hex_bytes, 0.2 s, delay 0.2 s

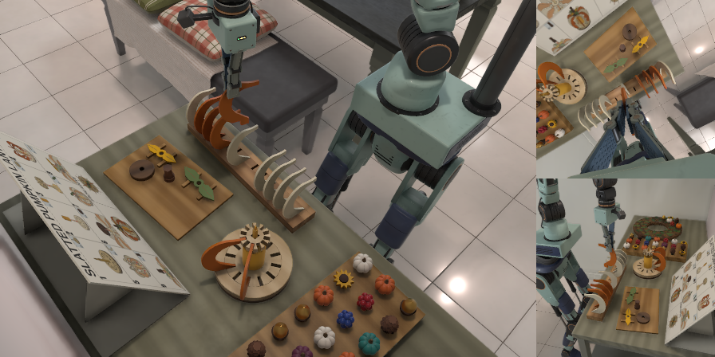R -38 663 752, 0 100 0, -42 0 91, 4. Base. Camera 939, 4 79 61, 100 -6 0

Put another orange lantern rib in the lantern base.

7F67598247FD8039E0FFF800800800
